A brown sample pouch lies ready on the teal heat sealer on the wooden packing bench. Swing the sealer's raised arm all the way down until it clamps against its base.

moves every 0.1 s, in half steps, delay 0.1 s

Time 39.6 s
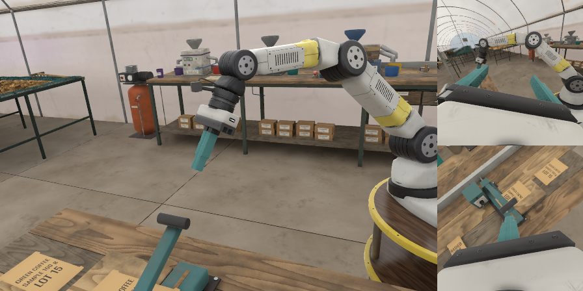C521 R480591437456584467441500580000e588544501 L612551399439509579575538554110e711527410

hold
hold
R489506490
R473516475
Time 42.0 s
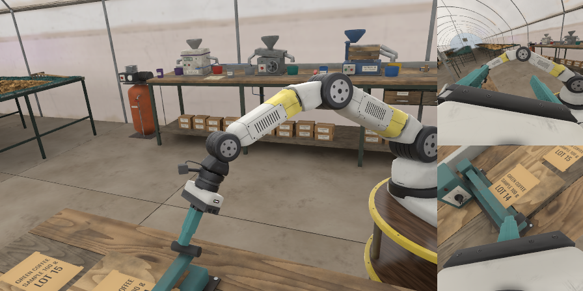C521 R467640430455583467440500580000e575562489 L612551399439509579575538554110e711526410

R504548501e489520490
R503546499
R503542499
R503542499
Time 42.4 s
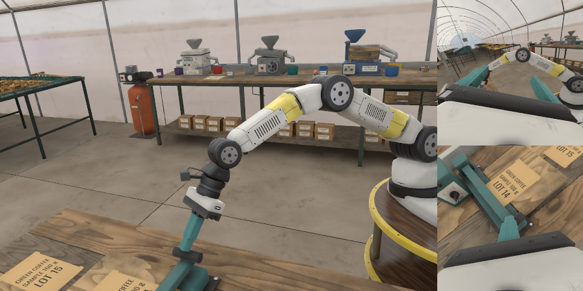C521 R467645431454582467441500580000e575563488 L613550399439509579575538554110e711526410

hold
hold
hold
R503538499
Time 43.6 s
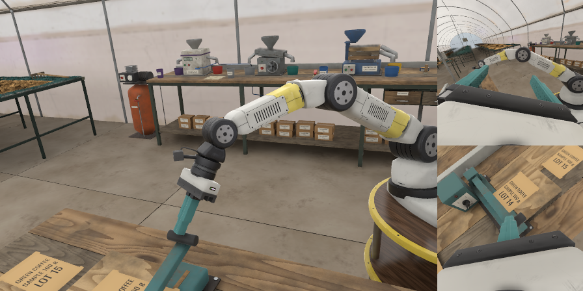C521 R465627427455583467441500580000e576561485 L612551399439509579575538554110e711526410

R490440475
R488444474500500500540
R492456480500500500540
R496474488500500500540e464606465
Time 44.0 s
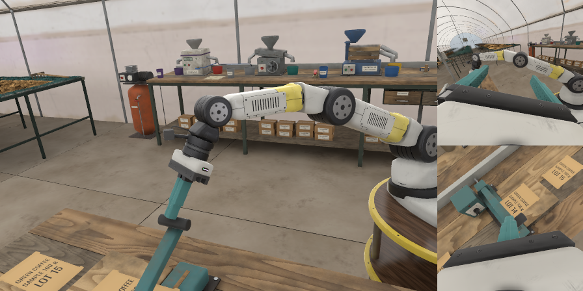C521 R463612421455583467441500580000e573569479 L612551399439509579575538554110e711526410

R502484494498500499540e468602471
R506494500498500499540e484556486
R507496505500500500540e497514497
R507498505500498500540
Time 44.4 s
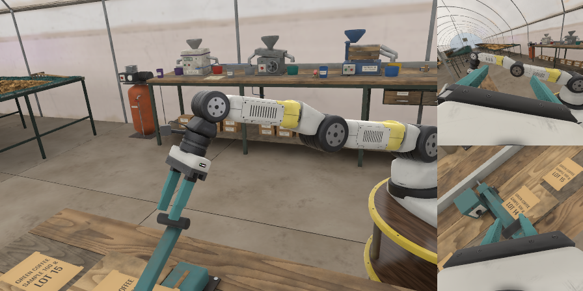C521 R462610420456583467441500580056e568586474 L612551399439509579575538554110e711527410

R506498502500498500540
R503500503500500500524e500502500
Re497510497
hold
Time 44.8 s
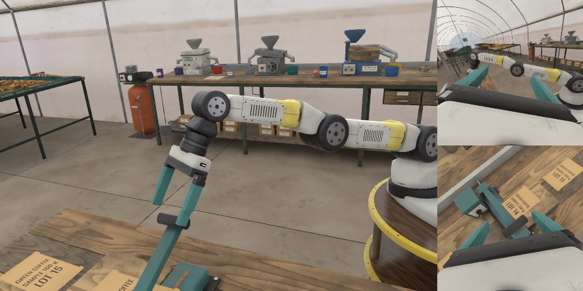C521 R462610420456583467440500580110e568585474 L612551399439509579575538554110e711527410

R505498504
Re500500500
Re499508497
Re497514497
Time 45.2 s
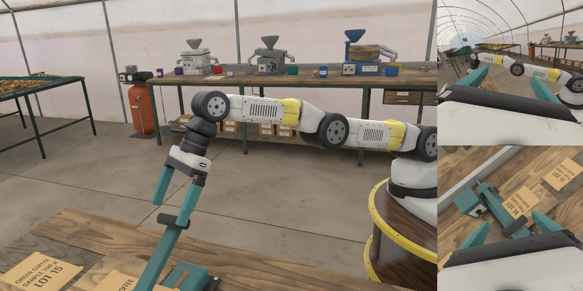C521 R462610420456584467440500580110e568584474 L612551399439509579575538554110e711527410

Re497514497
Re497514497
Re497514497
hold
R509492505e514448514
R518486509
R527480512
R534472519
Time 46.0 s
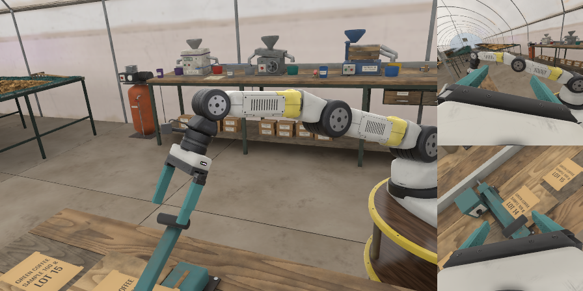C521 R463609420456584467440500580110e572573477 L612551399439509579575538554110e711527410

R544458525
R555448529
R558448528
R550454525
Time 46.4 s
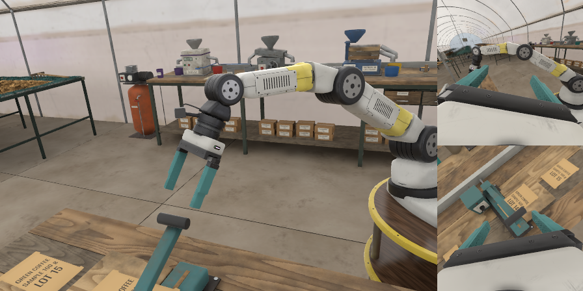C521 R472601425456583467440500580110e582554484 L612551399439509579575538554110e711527410

R540464519
R525478513
hold
hold
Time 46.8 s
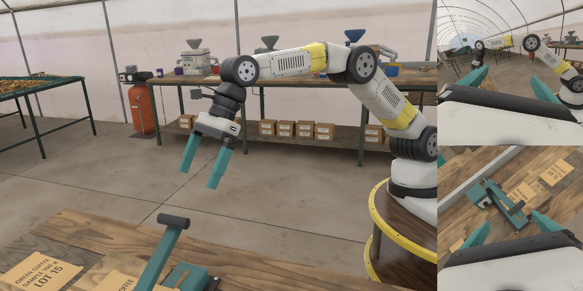C521 R481593428456583467440500580110e590544489 L612551399439509579575538554110e711526410

hold
hold
hold
hold
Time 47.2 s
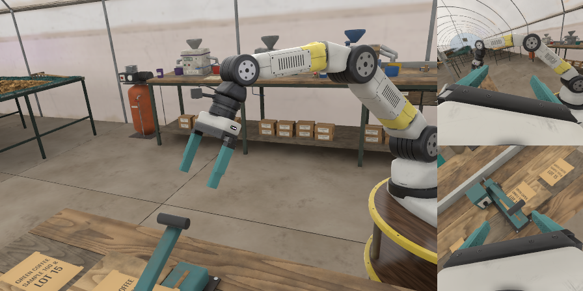C521 R481593428456584467440500580110e590544489 L612551399439509579575538554110e711526410

hold
hold
hold
hold
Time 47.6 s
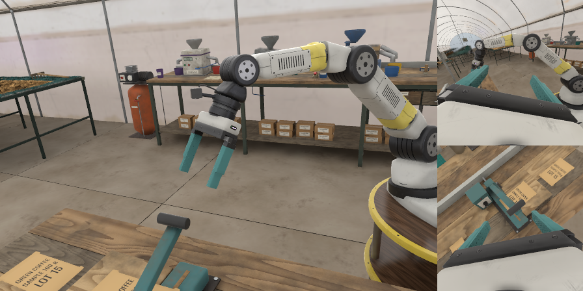C521 R481593428456584467440500580110e590544489 L612551399439509579575538554110e711527410

hold
hold
hold
hold
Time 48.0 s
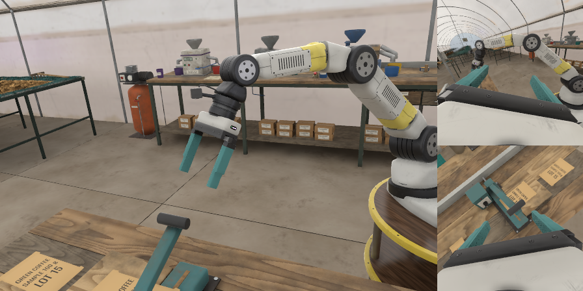C521 R481593428456584467440500580110e590544489 L612551399439509579575538554110e711527410

done
